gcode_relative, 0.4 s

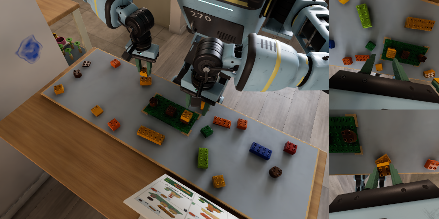R 415 -138 79, -1 -1 -100, 22 -98 1, 30. L 499 131 123, 1 0 -100, 0 -100 0, 48. Base. Camera 877 240 660, -49 -29 -82, -53 85 1

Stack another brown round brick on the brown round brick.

T1 G91 G1 X34.8 Y79.6 Z7.7 A0.1 B-0.1 C-4.5 S0.2
T2 G91 G1 X7.2 Y83.5 Z27.8 A0.0 B0.3 C-0.8 S48.4
